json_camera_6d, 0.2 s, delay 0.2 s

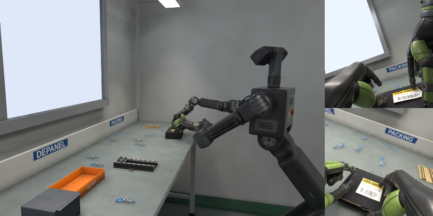R 112 137 1790, -5 97 -25, -98 0 20, 42, tips 15 8 125, 15 86 125, 6 44 75, -10 40 66, -21 39 60. L 81 134 1708, -73 48 48, 62 76 18, 8, tips 15 -30 125, 15 -63 126, 7 -44 74, -10 -40 66, -22 -39 60. Base. Camera 444, 1 -99 -14
{"right": {"position": [0.112, 0.137, 1.790], "rotation": [-0.189, -0.251, -0.949, -0.981, -0.004, 0.196], "gripper": 0.042, "thumb": [0.015, 0.008, 0.125], "index": [0.015, 0.086, 0.125], "middle": [0.006, 0.044, 0.075], "ring": [-0.010, 0.040, 0.066], "little": [-0.021, 0.039, 0.060]}, "left": {"position": [0.081, 0.134, 1.708], "rotation": [0.283, -0.430, 0.857, 0.619, 0.765, 0.179], "gripper": 0.008, "thumb": [0.015, -0.030, 0.125], "index": [0.015, -0.063, 0.126], "middle": [0.007, -0.044, 0.074], "ring": [-0.010, -0.040, 0.066], "little": [-0.022, -0.039, 0.060]}, "base": [0.000, 0.000, 0.000]}

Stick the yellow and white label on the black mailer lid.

{"right": {"position": [0.115, 0.142, 1.794], "rotation": [-0.209, -0.245, -0.947, -0.978, 0.033, 0.208], "gripper": 0.042, "thumb": [0.015, 0.008, 0.125], "index": [0.013, 0.087, 0.125], "middle": [0.006, 0.044, 0.075], "ring": [-0.010, 0.040, 0.066], "little": [-0.021, 0.039, 0.059]}, "left": {"position": [0.070, 0.148, 1.706], "rotation": [0.283, -0.430, 0.857, 0.620, 0.764, 0.178], "gripper": 0.008, "thumb": [0.014, -0.030, 0.125], "index": [0.015, -0.064, 0.125], "middle": [0.006, -0.044, 0.074], "ring": [-0.010, -0.040, 0.066], "little": [-0.021, -0.039, 0.059]}, "base": [0.000, 0.000, 0.000]}
